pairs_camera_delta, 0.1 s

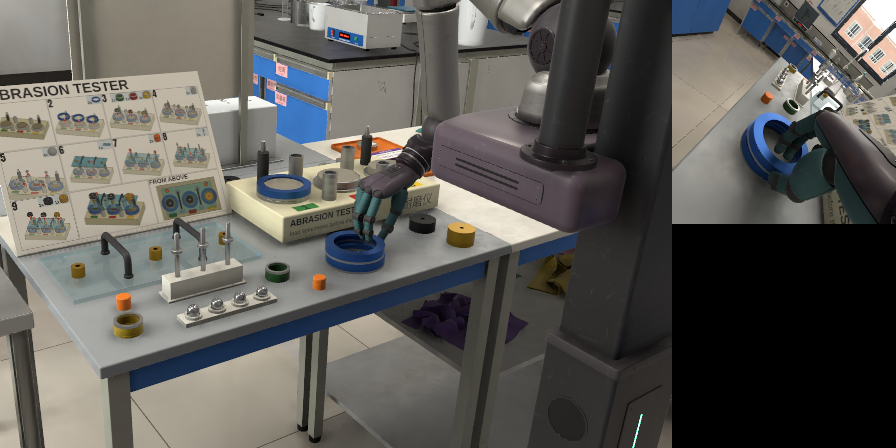R 71 19 1372, -25 94 23, -75 -5 -66, 22, tips 15 29 125, 23 66 125, 6 65 125, -10 40 66, -22 39 60. Base. Camera 584, 6 -92 -39

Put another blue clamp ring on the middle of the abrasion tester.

position x=+0 y=+4 z=+2 rotation rx=+0.1 ry=+0.1 rz=+0.0 grip=-9 thumb thumb_x=+0 thumb_y=+5 thumb_z=+0 index index_x=+0 index_y=-5 index_z=+0 middle middle_x=+0 middle_y=-5 middle_z=+0 ring ring_x=+0 ring_y=+0 ring_z=+0 little little_x=+0 little_y=+0 little_z=+0 | base forward=+0 left=+0 turn_left=+0.0
